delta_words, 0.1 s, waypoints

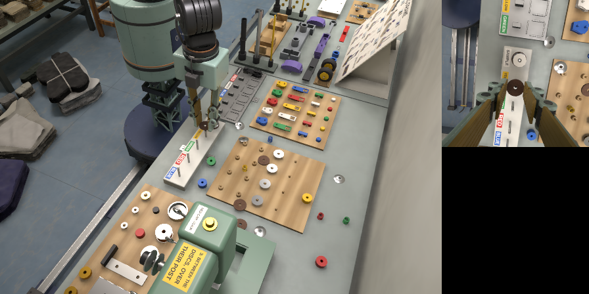R -50 712 710, 0 100 0, 90 0 -43, 34. Base. Camera 1590, 0 76 65, 100 0 0

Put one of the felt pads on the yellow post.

R right 2 down 5 near 1 tipaway 0 close 6 B500501500
